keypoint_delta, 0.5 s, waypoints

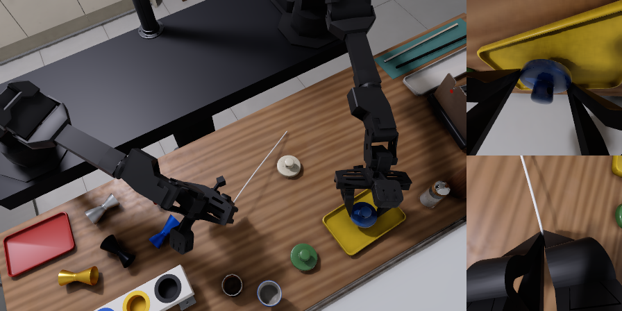R -62 782 278, 50 85 17, 77 -34 -54, 1. L 243 790 257, -4 85 -53, 100 2 -4, 59. Camera 826, -6 88 46, 100 7 0

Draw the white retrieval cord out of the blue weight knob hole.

R499526501505498496498501501 L501517499495499500504499500
